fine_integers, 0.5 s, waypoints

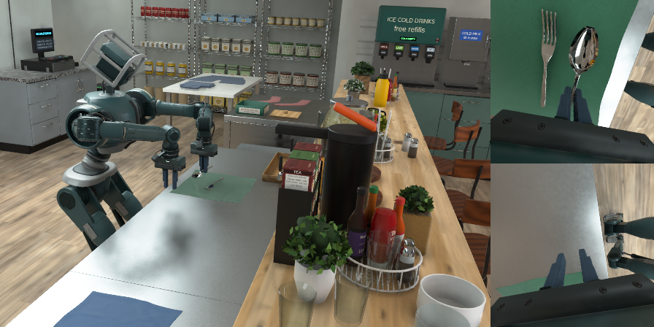R 421 -246 71, -1 0 -100, -100 3 1, 26. L 466 14 56, 0 1 -100, -99 10 0, 7. Base. Camera 1119 -1814 749, -23 92 -32, 96 26 4
42080,-24587,7107,21903,-22508,-98,2576,46594,1399,5621,-20942,23262,85,670,0,0,0

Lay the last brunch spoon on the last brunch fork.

42074,-24586,7110,21902,-22511,-100,2576,49218,1094,5234,-21339,22902,99,50,-2,3,3
